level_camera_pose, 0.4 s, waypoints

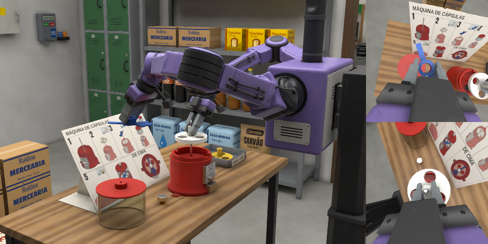R 28 432 1582, -42 82 -39, -68 0 73, 23. L -173 334 1380, -47 82 34, 58 0 81, 41. Base. Camera 1420, 0 25 97, 100 0 0
R507608645458582461432500573023 L457583595453582534558500581041 B500500500

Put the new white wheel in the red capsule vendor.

R507624645458582461432500573000 L457583595453582534558500581031
